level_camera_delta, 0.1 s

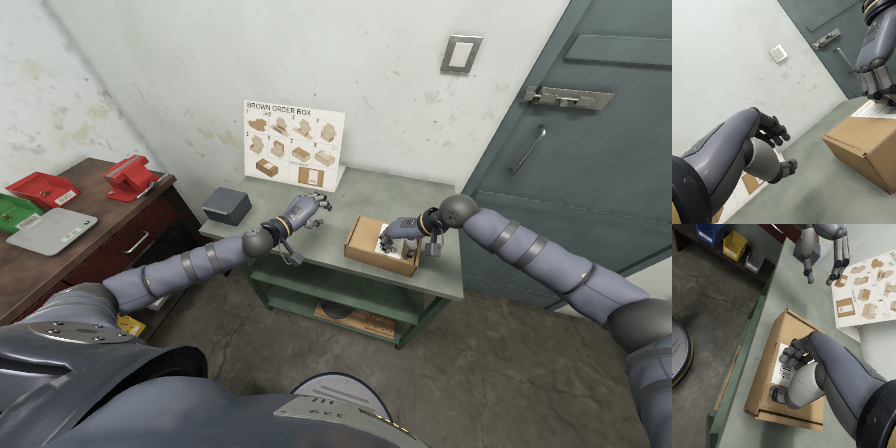R 176 550 355, 8 100 -5, -86 10 51, 39, tips 15 19 124, 21 74 125, 4 73 125, -12 75 122, -28 77 109. L -36 499 456, 46 71 53, -46 70 -54, 30, tips 15 -24 124, 21 -69 126, 4 -69 125, -12 -69 122, -27 -72 109. Base. Head 15 50. Camera 1475, 0 77 64, 100 0 0

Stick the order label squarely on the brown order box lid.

R521471498501502502502t499500500i500501500m500502501r500500500l500500500 L501500500500500500499t500500500m500501500r500500500l500500500 B500500500
